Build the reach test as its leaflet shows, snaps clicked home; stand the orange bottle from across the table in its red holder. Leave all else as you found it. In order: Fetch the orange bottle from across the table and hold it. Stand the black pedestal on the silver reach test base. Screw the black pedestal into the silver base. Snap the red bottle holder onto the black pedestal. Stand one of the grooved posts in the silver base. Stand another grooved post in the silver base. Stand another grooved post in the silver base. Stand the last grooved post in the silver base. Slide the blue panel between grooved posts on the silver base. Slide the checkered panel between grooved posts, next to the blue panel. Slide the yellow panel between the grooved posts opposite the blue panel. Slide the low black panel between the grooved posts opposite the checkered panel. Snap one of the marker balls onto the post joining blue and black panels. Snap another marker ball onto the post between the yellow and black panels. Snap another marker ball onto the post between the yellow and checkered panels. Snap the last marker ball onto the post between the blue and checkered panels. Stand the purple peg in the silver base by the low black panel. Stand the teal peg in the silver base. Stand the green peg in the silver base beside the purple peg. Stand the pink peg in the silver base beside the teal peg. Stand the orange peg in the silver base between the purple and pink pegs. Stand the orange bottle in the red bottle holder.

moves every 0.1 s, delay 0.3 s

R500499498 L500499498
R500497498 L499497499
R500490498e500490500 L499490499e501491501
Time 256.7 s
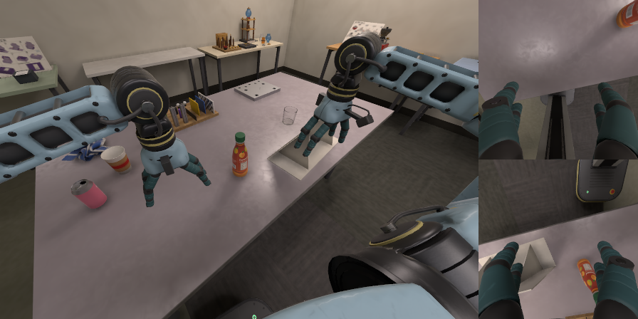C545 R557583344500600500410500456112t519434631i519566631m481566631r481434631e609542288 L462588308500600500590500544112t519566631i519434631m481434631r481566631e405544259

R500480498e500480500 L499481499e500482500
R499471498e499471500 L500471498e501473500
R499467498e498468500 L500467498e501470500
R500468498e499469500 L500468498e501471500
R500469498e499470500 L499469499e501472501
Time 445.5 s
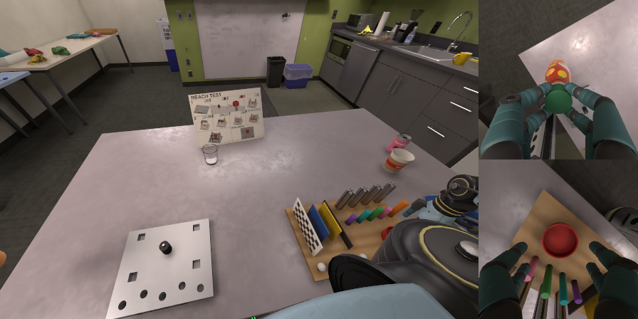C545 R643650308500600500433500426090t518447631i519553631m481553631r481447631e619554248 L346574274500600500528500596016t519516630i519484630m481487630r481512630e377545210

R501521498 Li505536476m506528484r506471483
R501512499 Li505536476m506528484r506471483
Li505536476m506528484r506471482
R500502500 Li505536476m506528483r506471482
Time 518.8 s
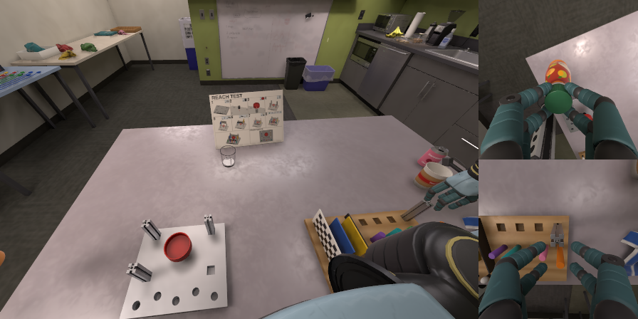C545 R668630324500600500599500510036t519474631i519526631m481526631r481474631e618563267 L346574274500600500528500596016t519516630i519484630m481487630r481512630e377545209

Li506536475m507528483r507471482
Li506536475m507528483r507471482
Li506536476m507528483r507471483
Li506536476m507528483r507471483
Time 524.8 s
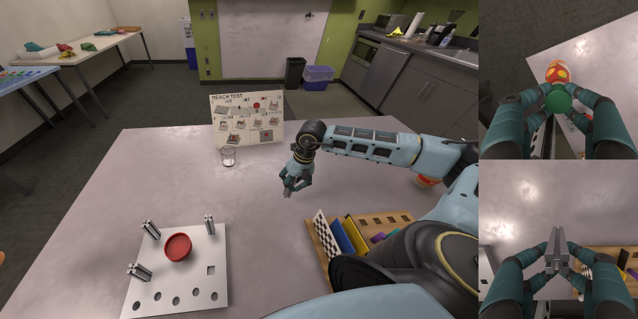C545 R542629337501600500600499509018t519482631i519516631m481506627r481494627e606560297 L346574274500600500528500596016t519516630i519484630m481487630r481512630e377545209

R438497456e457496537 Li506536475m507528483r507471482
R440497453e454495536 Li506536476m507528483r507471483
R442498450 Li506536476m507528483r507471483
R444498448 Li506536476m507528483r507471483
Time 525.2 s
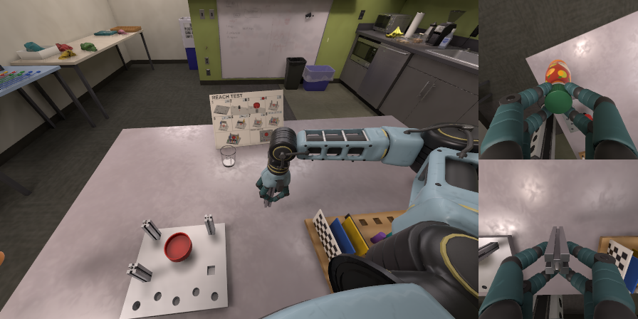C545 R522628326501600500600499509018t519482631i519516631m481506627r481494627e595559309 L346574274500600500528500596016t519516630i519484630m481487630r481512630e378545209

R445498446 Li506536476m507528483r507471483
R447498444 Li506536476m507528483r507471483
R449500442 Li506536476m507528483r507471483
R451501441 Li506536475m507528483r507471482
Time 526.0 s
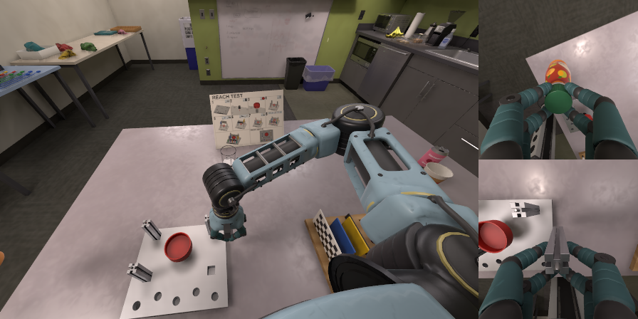C545 R488628293501600500600499509018t519482631i519516631m481506627r481494627e556560325 L346574274500600500528500596016t519516630i519484630m481487630r481512630e378545209

R483525473 Li506536476m507528483r507471483
R492523485 Li506536476m507528483r507471483
R497517493 Li506536475m507528483r507471482
R500512498 Li506536476m507528483r507471483
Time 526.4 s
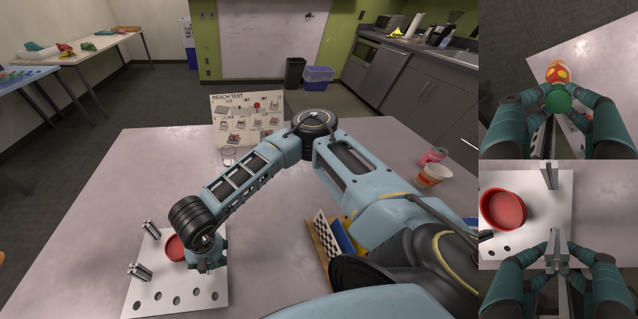C545 R479633280501600500600499509018t519482631i519516631m481506627r481494627e541562324 L347574274500600500528500596016t519516630i519484630m481487630r481512630e378545209

R501506499 Li506536476m507528483r507471483
Li506536476m507528483r507471483
Li506536476m507528483r507471483
Li506536476m507528483r507471483
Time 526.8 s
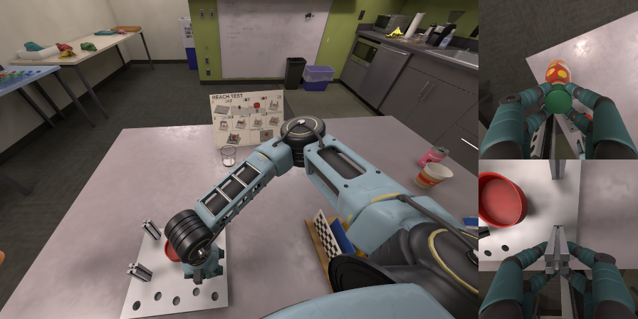C545 R477639277500600500600500509018t519482631i519516631m481506627r481494627e536566323 L347573274500600500528500596016t519516630i519484630m481487630r481512630e378545209

Li506536475m507528483r507471482
Li506536475m507528483r507471482
Li506536476m507528483r507471483
Li506536476m507528483r507471483
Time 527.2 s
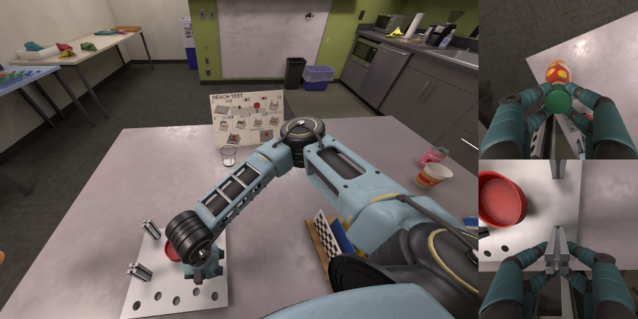C545 R477639277500600500600500509018t519482631i519516631m481506627r481494627e537566323 L346574274500600500528500596016t519516630i519484630m481487630r481512630e378545209

Li506536476m507528483r507471483
R502499500 Li506536476m507528483r507471483
Li506536476m507528483r507471483
Li506536476m507528483r507471483
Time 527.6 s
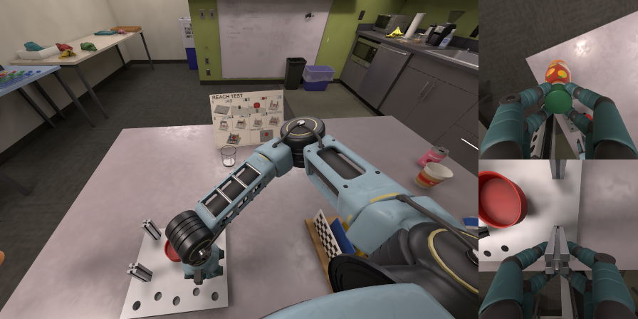C545 R477639277500600500600500509018t519482631i519516631m481506627r481494627e537566323 L346574274500600500528500596016t519516630i519484630m481487630r481512630e378545209

R502499500 Li506536475m507528483r507471482
Li506536475m507528483r507471482
Li506536476m507528483r507471483
Li506536476m507528483r507471483
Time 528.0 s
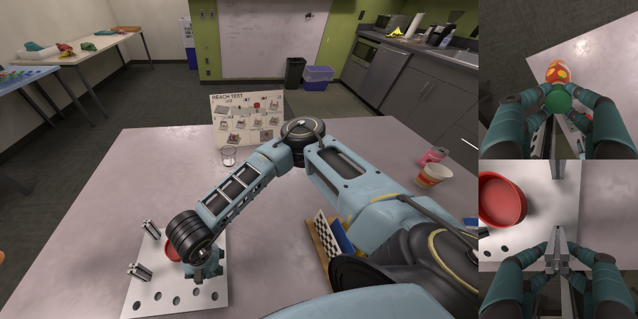C545 R477639278500600500600500509018t519482631i519516631m481506627r481494627e537566323 L346574274500600500528500596016t519516630i519484630m481487630r481512630e378545209

R502500499 Li506536476m507528483r507471483
R503500499501499500500 Li506536476m507528483r507471483
R503502498 Li506536476m507528483r507471483
R503503499 Li506536476m507528483r507471483
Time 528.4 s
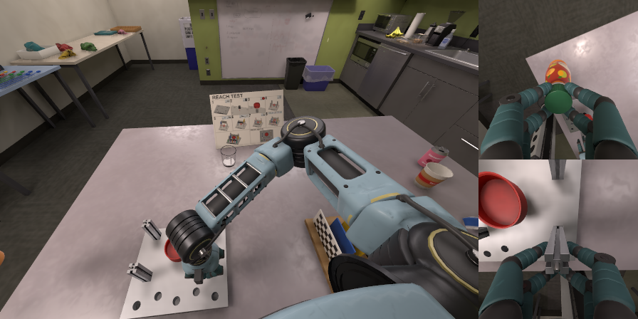C545 R477639278500600500600500509018t519482631i519516631m481506627r481494627e537566323 L346574274500600500528500596016t519516630i519484630m481487630r481512630e378545209

R502504499 Li506536475m507528483r507471482
R502505499 Li506536475m507528483r507471482
R502506499 Li506536476m507528483r507471483
R502506499 Li506536476m507528483r507471483
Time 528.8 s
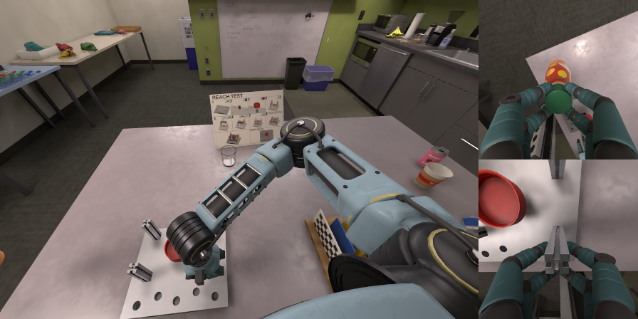C545 R478640277500600500599500510018t519482631i519516631m481506627r481494627e537567323 L346574274500600500528500596016t519516630i519484630m481487630r481512630e378545209

R501506500 Li506536476m507528483r507471483
R501506500 Li506536476m507528483r507471483
R501507500 Li506536476m507528483r507471483
R502507499 Li506536476m507528483r507471483
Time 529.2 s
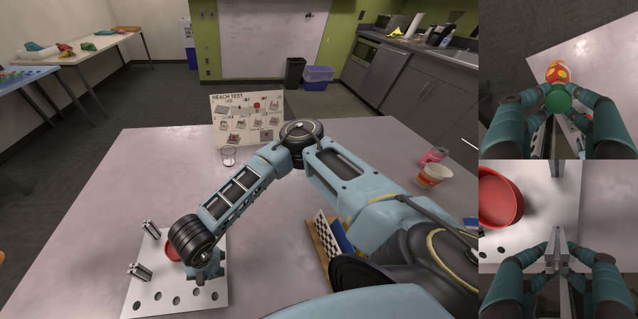C545 R478642277500600500599500510018t519482631i519516631m481506627r481494627e536568323 L346574274500600500528500596016t519516630i519484630m481487630r481512630e378545209

R502507499 Li506536475m507528483r507471482
R502507499 Li506536475m507528483r507471482
R502506499 Li506536476m507528483r507471483
R502506499 Li506536476m507528483r507471483
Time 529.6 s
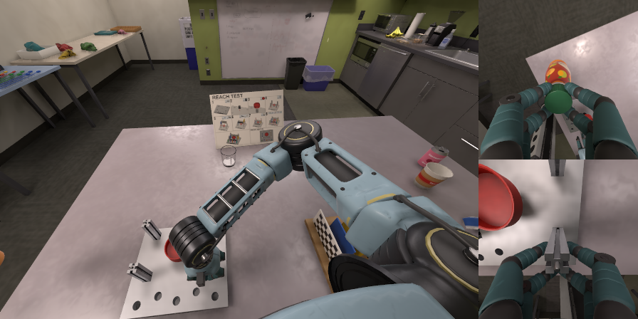C545 R478644277500600500599500510018t519482631i519516631m481506627r481494627e536569322 L346574274500600500528500596016t519516630i519484630m481487630r481512630e378545209

R501506500 Li506536476m507528483r507471483
R501504500 Li506536476m507528483r507471483
Li506536476m507528483r507471483
R502499499 Li506536476m507528483r507471483
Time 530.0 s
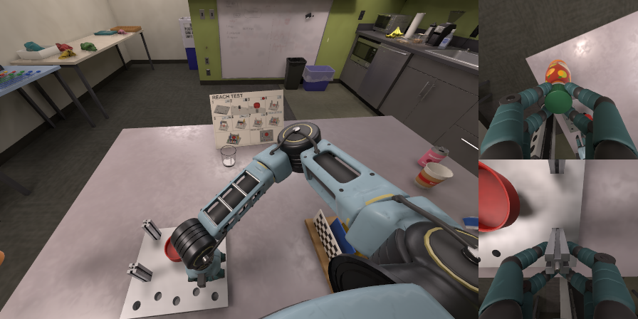C545 R478647277500600500599500510018t519482631i519516631m481506627r481494627e536570322 L346574274500600500528500596016t519516630i519484630m481487630r481512630e378545209

Li506536476m507528483r507471483
Li506536475m507528483r507471482
Li506536475m507528483r507471482
Li506536476m507528483r507471483
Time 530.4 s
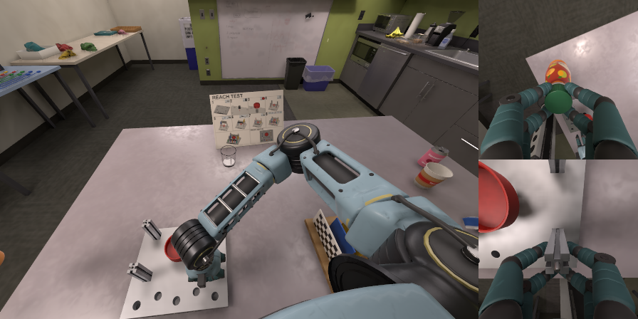C545 R478647277500600500599500510017t519482631i519516631m481506627r481494627e536570322 L346574274500600500528500596016t519516630i519484630m481487630r481512630e378545209

Li506536476m507528483r507471483
Rt500509497i500483493m500493497r500507497 Li506536476m507528483r507471483
Rt500503499i500493498m500497499r500503499 Li506536476m507528483r507471483
R501499500t500499500i500501500m500501500r500499500 Li506536476m507528483r507471483
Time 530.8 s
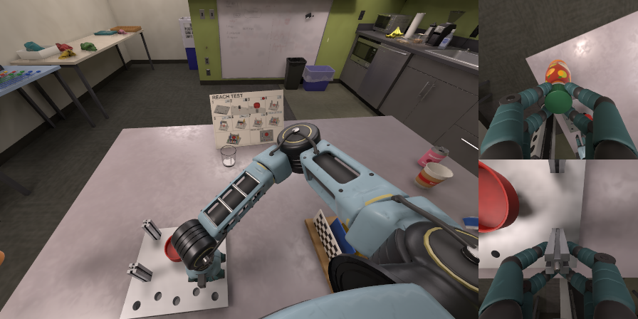C545 R478647277500600500599500510018t519482631i519516631m481506627r481494627e536570322 L346574274500600500528500596016t519516630i519484630m481487630r481512630e378545209

R501498500t500497500i500503500m500503500r500497500 Li506536476m507528483r507471483
R501497500t500496500i500505500m500505500r500495500 Li506536475m507528483r507471482
R502493500t500491500i500509500m500514502r500486502 Li506536475m507528483r507471482
R502487499t500495500m500515503r500485503 Li506536476m507528483r507471483
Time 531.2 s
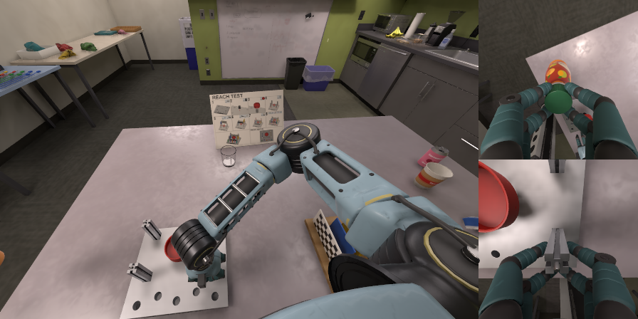C545 R478647277500600500599500510022t519480631i519518631m481507628r481492628e536570322 L346574274500600500528500596016t519516630i519484630m481487630r481512630e378545209

R502477499i500504500m500512502r500488502 Li506536476m507528483r507471483
R501468499m500508501r500493501 Li506536476m507528483r507471483
R502461499r500496501 Li506536476m507528483r507471483
R502457500m500503501 Li506536476m507528483r507471483
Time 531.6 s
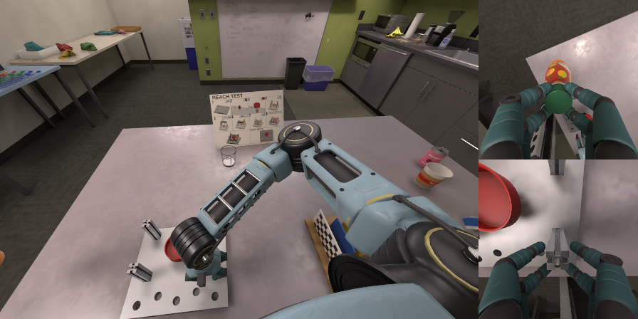C545 R478645278500600500599500510036t519474631i519526631m481520630r481480630e536570322 L346574274500600500528500596016t519516630i519484630m481487630r481512630e378545209

R502459499 Li506536476m507528483r507471483
R502465499r500499500 Li506536476m507528483r507471483
R502476499 Li506536475m507528483r507471482
R502486499 Li506536475m507528483r507471482
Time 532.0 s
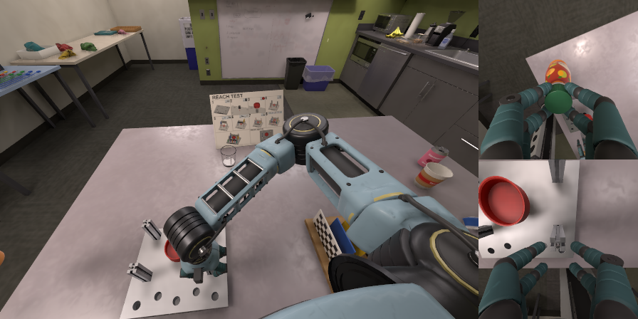C545 R478633278500600501600500510036t519474631i519526631m481526631r481475631e537564323 L346574274500600500528500596016t519516630i519484630m481487630r481512630e378545209

Li506536476m507528483r507471483
Li506536476m507528483r507471483
Li506536476m507528483r507471483
Li506536476m507528483r507471483
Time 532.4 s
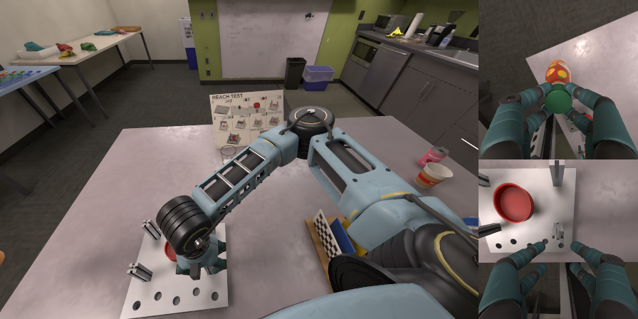C545 R478626277500600500599500510036t519474631i519526631m481526631r481474631e538560324 L346574274500600500528500596016t519516630i519484630m481487630r481512630e378545209

Li506536476m507528483r507471483
Li506536476m507528483r507471483
Li506536475m507528483r507471482 B499502499
Li506536475m507528483r507471482 B498503499
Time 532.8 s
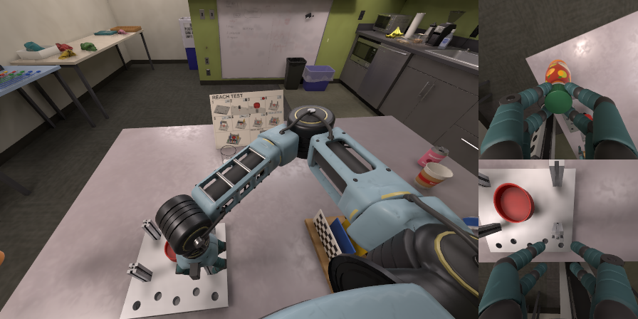C545 R478625277500600500599500510036t519474631i519526631m481526631r481474631e538560324 L346574274500600500528500596016t519516630i519484630m481487630r481512630e378545209

R501500499 Li506536476m507528483r507471483 B498504498
Li506536476m507528483r507471483 B497505498
Li506536476m507528483r507471483 B496506497
Li506536476m507528483r507471483 B496507497
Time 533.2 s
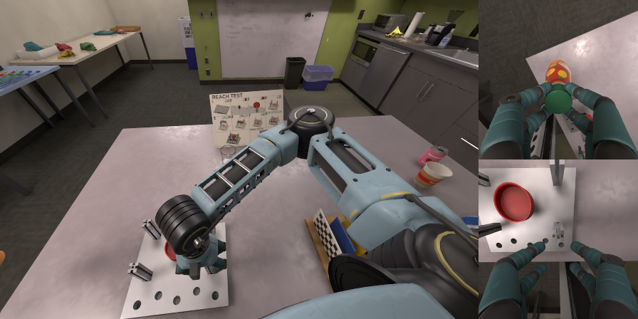C545 R478625277500600500599500510036t519474631i519526631m481526631r481474631e538560323 L346574274500600500528500596016t519516630i519484630m481487630r481512630e378545209

Li506536476m507528483r507471483 B496508497
Li506536475m507528483r507471482 B495508496
Li506536475m507528483r507471482 B494509496
Li506536476m507528483r507471483 B494509496
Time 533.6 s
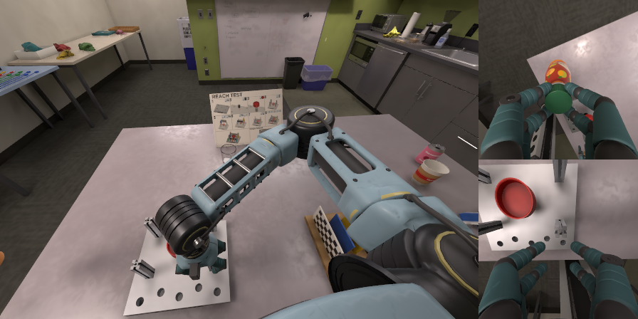C545 R478626277500600500599500510036t519474631i519526631m481526631r481474631e538560324 L346573274500600500528500596016t519516630i519484630m481487630r481512630e378545209

Li506536476m507528483r507471483 B495509496
Li506536476m507528483r507471483 B495509496
Li506536476m507528483r507471483 B495509496
Li506536476m507528483r507471483 B494509496
